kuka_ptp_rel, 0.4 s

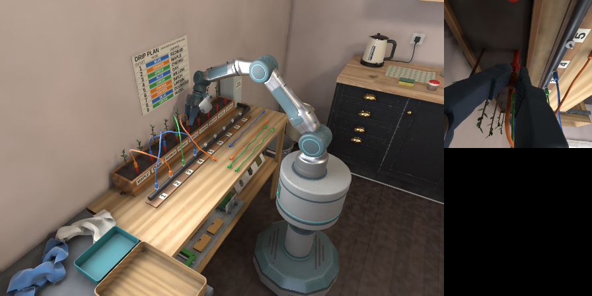R joints 19 40 76 32 64 -91, 695 -109 153, 21 43 -88, -85 52 5, 12. Torso joints 92. Base. Camera 170 1177 1001, 21 -78 -60, -97 -25 -1

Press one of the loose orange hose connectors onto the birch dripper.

PTP_REL {A1 0.04, A2 0.57, A3 0.58, A4 0.30, A5 -0.95, A6 -0.71}
GRIP(0.0)
